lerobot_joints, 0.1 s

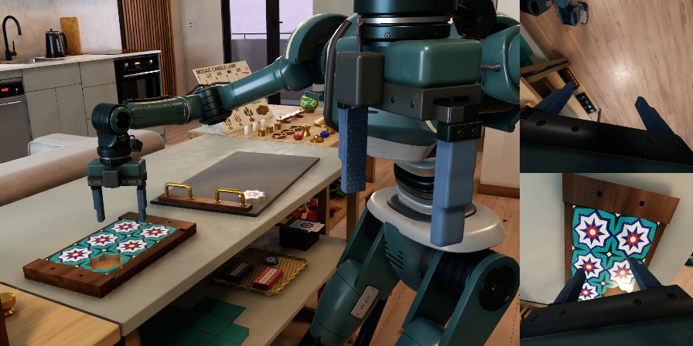R joints 56 47 -58 90 67 -95 -31, 496 -287 77, 1 -1 -100, -92 40 -1, 78. L joints 2 109 12 100 111 -100 13, 358 472 339, 0 0 -100, 0 100 0, 110. Torso joints 390. Base. Camera 589 792 479, -34 -89 -29, -93 36 -3
{"right_j1.pos": 55.6, "right_j2.pos": 47.0, "right_j3.pos": -58.1, "right_j4.pos": 90.1, "right_j5.pos": 66.6, "right_j6.pos": -95.0, "right_j7.pos": -31.1, "right_grip.pos": 71, "left_j1.pos": 1.6, "left_j2.pos": 108.7, "left_j3.pos": 12.2, "left_j4.pos": 99.6, "left_j5.pos": 111.1, "left_j6.pos": -99.8, "left_j7.pos": 13.2, "left_grip.pos": 100, "t1.pos": 389.6, "forward.pos": 0.0, "left.pos": 0.0, "turn_left.pos": 0.0}

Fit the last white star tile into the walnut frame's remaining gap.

{"right_j1.pos": 49.7, "right_j2.pos": 58.0, "right_j3.pos": -55.5, "right_j4.pos": 103.5, "right_j5.pos": 70.0, "right_j6.pos": -93.9, "right_j7.pos": -28.2, "right_grip.pos": 71, "left_j1.pos": 1.6, "left_j2.pos": 108.7, "left_j3.pos": 12.2, "left_j4.pos": 99.7, "left_j5.pos": 111.1, "left_j6.pos": -99.8, "left_j7.pos": 13.2, "left_grip.pos": 100, "t1.pos": 389.7, "forward.pos": -0.1, "left.pos": -0.1, "turn_left.pos": 0.0}
